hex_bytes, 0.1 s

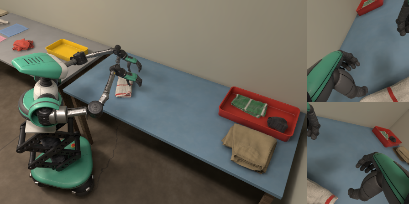R -176 1161 1442, 9 99 11, 99 -11 11, 58, tips 15 10 124, 21 83 125, 4 83 125, -13 84 122, -28 85 109. L -185 1165 1614, 10 99 -10, -99 10 -1, 58, tips 15 -10 125, 21 -83 126, 4 -83 125, -12 -84 122, -28 -86 109. Base. Camera 1296, -2 68 73, 100 3 0

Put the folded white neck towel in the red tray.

80080080080080080065C8008008008008008008008008008008008008008008008008008008008008006528008008008008008008008008008008008008008008007EF8277FA
